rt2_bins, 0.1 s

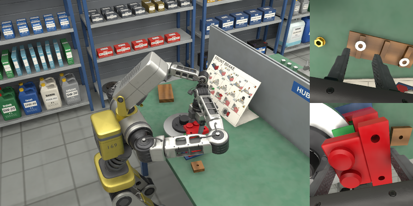R 370 -73 157, -14 -1 -99, -1 -100 1, 90. L 559 179 72, 0 0 -100, 18 98 0, 40. Base. Camera -223 -1075 1149, 29 76 -58, 92 -39 -5

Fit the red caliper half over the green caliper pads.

0 128 128 128 128 128 128 70 128 128 128 128 128 128 163 128 128 128
